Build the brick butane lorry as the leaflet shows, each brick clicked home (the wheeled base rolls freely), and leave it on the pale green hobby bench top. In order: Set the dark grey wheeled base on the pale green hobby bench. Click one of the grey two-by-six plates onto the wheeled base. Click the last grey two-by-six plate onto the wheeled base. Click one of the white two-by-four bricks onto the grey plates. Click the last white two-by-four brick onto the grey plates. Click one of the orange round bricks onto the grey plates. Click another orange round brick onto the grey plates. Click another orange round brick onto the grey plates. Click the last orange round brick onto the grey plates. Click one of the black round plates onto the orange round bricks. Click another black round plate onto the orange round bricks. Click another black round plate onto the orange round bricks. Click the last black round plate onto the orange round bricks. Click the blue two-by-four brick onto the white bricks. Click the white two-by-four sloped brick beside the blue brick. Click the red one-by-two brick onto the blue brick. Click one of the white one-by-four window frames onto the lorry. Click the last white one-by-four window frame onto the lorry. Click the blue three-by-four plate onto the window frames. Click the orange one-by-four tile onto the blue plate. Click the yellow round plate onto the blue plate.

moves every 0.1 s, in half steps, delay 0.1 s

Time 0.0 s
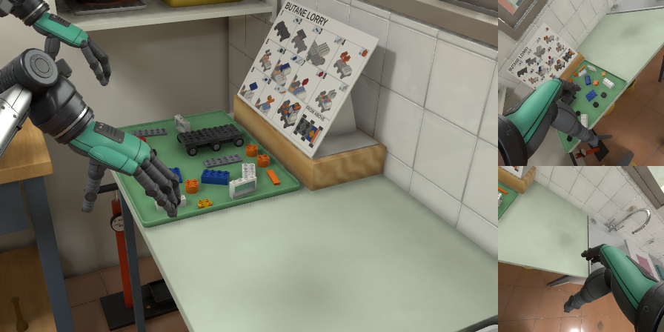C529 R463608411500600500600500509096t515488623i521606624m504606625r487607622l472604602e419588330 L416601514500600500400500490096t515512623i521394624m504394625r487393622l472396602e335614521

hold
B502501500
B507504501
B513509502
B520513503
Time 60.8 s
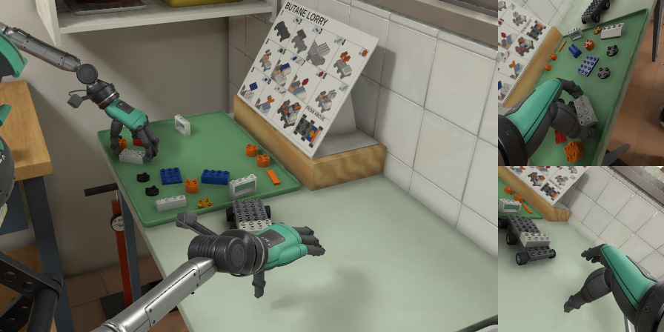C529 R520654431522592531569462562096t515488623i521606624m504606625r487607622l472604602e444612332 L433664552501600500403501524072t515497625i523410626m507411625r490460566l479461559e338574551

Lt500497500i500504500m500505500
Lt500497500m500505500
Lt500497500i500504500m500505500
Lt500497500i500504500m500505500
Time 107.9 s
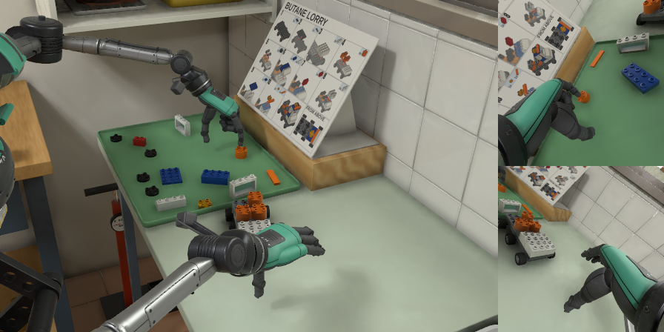C529 R520654431522592531569462562096t515488623i521606624m504606625r487607622l472604602e444612332 L491657560500600500402500519043t515493621i515414621m506456574r490460566l478461559e385595563

L515486498i501511486
L523492496t501490490i502510491
L532500495t500495498i500499500
L535504493500502500500t500496499i501503499m500500499r500500498l501500499
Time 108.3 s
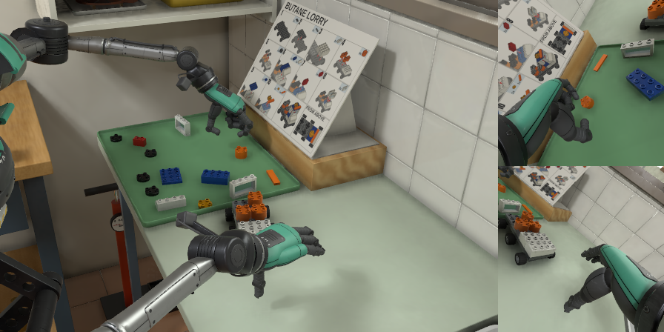C529 R520654431522592531569462562096t515488623i521606624m504606625r487607622l472604602e444612332 L495655559500600500402500520025t517481607i516425608m506456574r490460566l478461559e389596562

L534508494t499500499i500503499m500500501r500500499l501500500
L523512496t500497499i500502498r500501500
L511516498i500503500m500500501r500500501l500500501
L504518500i500503500
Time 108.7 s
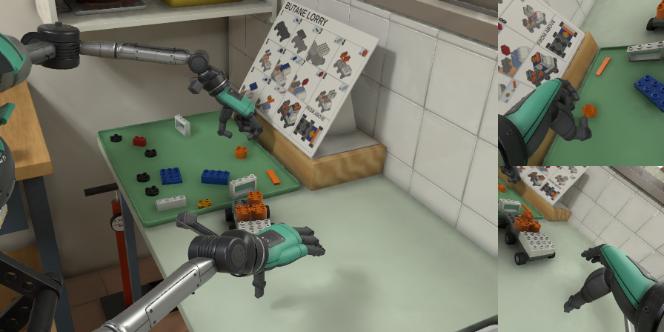C529 R521654431522592531569462562096t515488623i521606624m504606625r487607622l472604602e444612332 L500658558500600500402500521022t516478606i516427608m506457575r490460566l479461559e394599561

L504518500
L504516500t500501500m500500499
L502514499t500498500i500504499m500500497r500500498l500500498
L500514500t500501500i500501500m500500499r500500499l500500499
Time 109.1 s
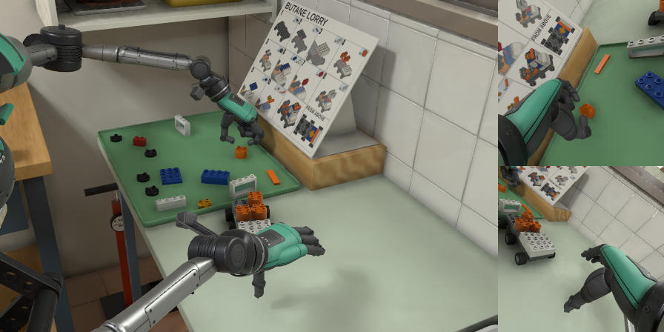C529 R520654431522592531569462562096t515488623i521606624m504606625r487607622l472604602e444612332 L501661558500600500402500521019t517477606i517430608m506456574r490460566l479461560e395600561

L498514501t500498499i500503499m500500499r500500499
Lt501500500i500498500m500500502r500500501l500500501
hold
Lt500500501i500498501
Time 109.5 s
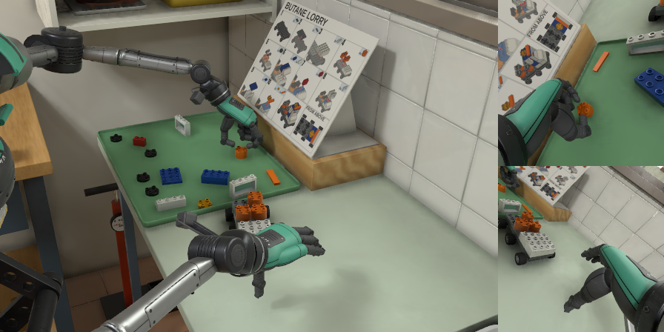C529 R520654431522592531569462562096t515488623i521606624m504606625r487607622l472604602e444612332 L501663558500600500402500521017t517476606i517431607m506457574r490460565l479461559e396600561

hold
L500500500t500498500i500502500
L500504500t500495500i500505500
L500510500
Li500505500
Li500505500
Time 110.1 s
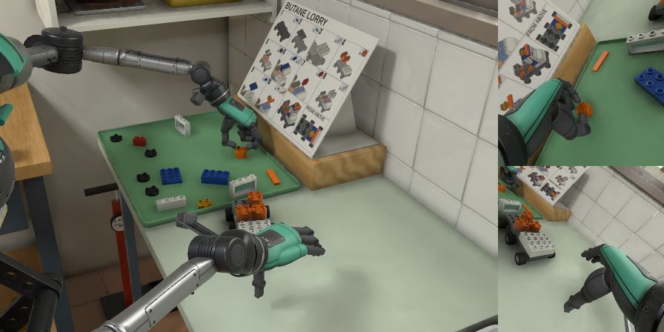C529 R520654431522592531569462562096t515488623i521606624m504606625r487607622l472604602e444612332 L501664558500600500402500521011t517472607i517434608m506456575r490460566l478461560e396601560

Lt500499500i500505500
Lt501498500i501505500
L500500500t501497500i501505500
Lt500500499i500501499
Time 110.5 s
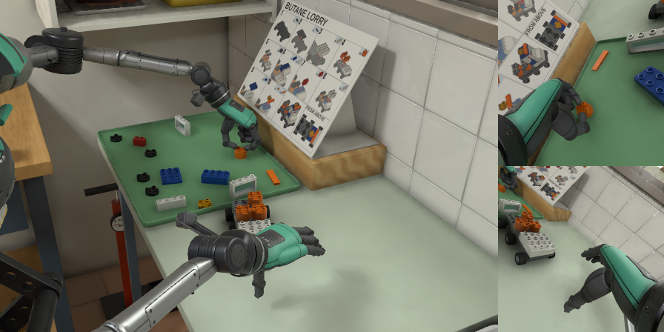C529 R520654431522592532569462562096t515488623i521606624m504606625r487607622l472604602e444612332 L501664558500600500402500521008t517471607i518439608m506456575r490460566l478461560e396601560

Lt500497498i500503498m500500497r500500498l500500498
Lr500500497l501500497
L501496497500502500500t500496498i501504498m500500497
L499480491500506500500t500498499i501504499m500500497r500500497l501499497
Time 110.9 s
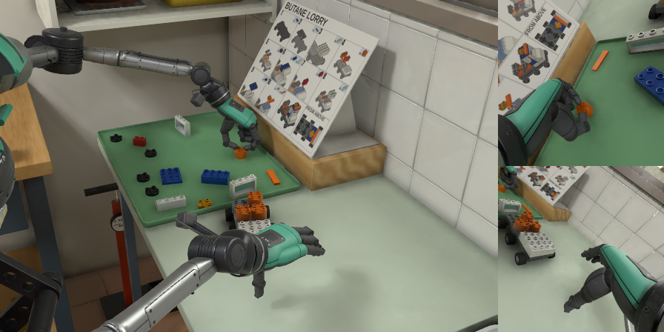C529 R520654431522592532569462562096t515488623i521606624m504606625r487607622l472604602e444612332 L501664558500600500402500521008t518470607i518438608m507456572r490460563l479461557e396601560

L501464478500512500500m500500497
L499458447500526500500m500500497r500499498l500499498
L498464415500542500500
L499472393500554500500e524496493
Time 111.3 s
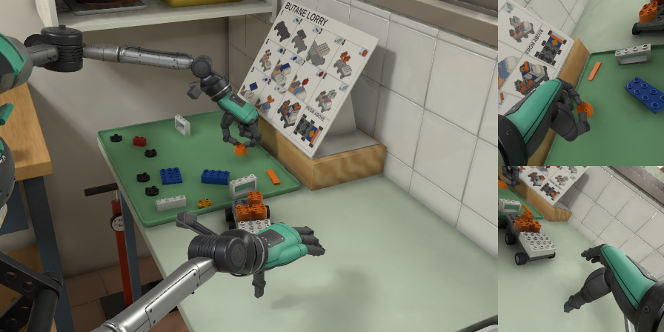C529 R520654431522592531569462562096t515488623i521606624m504606625r487607622l472604602e444612332 L501658551500600500406500534008t518470607i518438609m507456568r490459561l479460555e396600561

L500476386498558501500i501504497
L499476384498560501500t500498498i501505497m500500499r500499499
L498480383498560501500t500497498r500499498l500500499
L499478384498558501500m500499498
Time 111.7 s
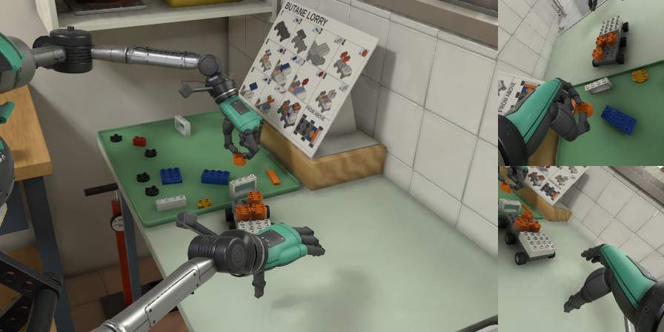C529 R520654431522592531569462562096t515488623i521606624m504606625r487607622l472604602e444612332 L501652524500600500432500574008t518470607i518438608m507456567r490458560l479459554e405601557

L499478384498558501500m500499498r499499498l500500498e560506471
L499480384499558503500e565502464
L499484389499558503500m500500499l500499499e568504457
L499492401498550501500
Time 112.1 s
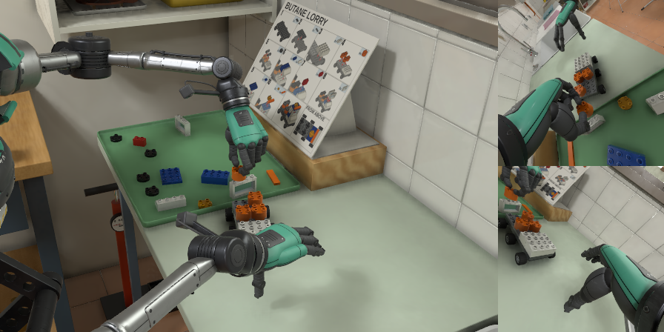C529 R520654431522592531569462562096t515488623i521606624m504606625r487607622l472604602e444612332 L501648500499600500469500595008t518470607i518438608m507455565r490458558l478459552e418602550

L497506420498540501500
L498520454500524500500
L500530484
L499526498
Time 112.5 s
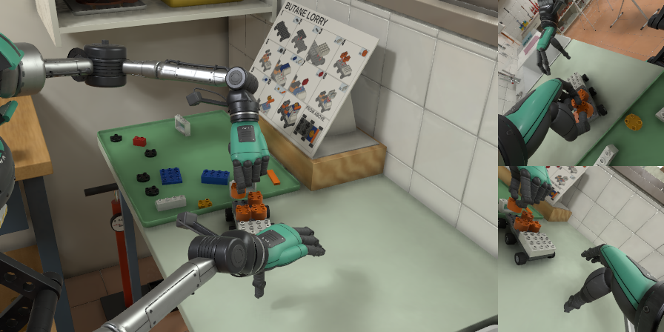C529 R521654431522592532569462562096t515488623i521606624m504606625r487607622l472604602e444612332 L501651489499600500488500599008t518470607i518438608m507456565r490457558l478459552e424604545

L498514501
hold
L500502500
hold
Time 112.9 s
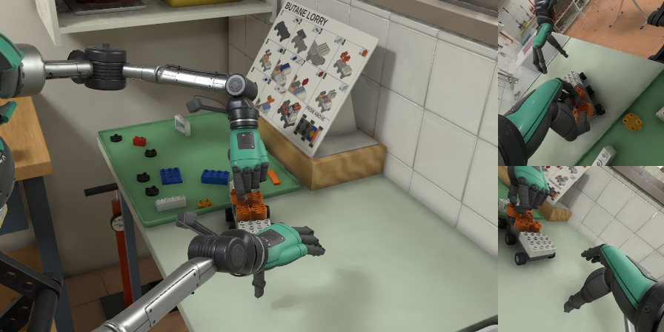C529 R520654431522592532569462562096t515488623i521606624m504606625r487607622l472604602e444612332 L500654489499600500488500599008t518470607i518438608m507456565r490457558l478459552e424605544

hold
L503500501
L505502501
hold
L502504499
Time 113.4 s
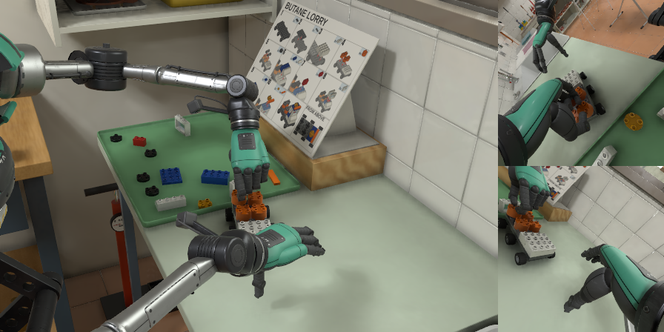C529 R520654431522592531569462562096t515488623i521606624m504606625r487607622l472604602e444612332 L501654489499600500488500599008t518470607i518438608m507456565r490457558l478459552e425605544

L500504500
L500504500
L500502500
L500504500
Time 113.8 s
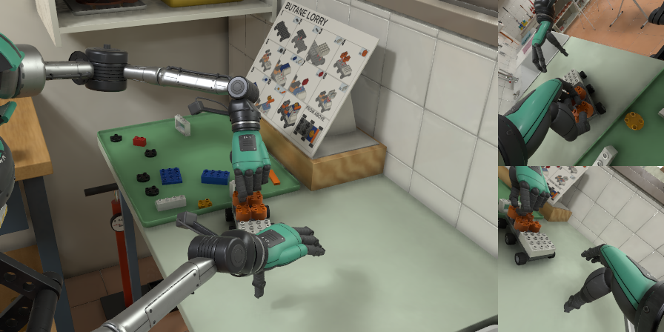C529 R520654431522592532569462562096t515488623i521606624m504606625r487607622l472604602e444612332 L501655489499600500488500599008t518470607i518438608m507456565r490457558l478459552e425606544

hold
hold
L500510500
L500518500
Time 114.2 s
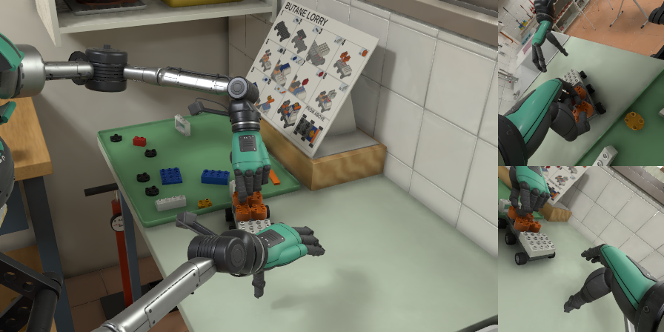C529 R520654431522592532569462562096t515488623i521606624m504606625r487607622l472604602e444612332 L501655489499600500488500599008t518470607i518438608m507456565r490457558l478459552e425606544

L499524503
L499524503
L499522503503500501500
L499520503505500501500
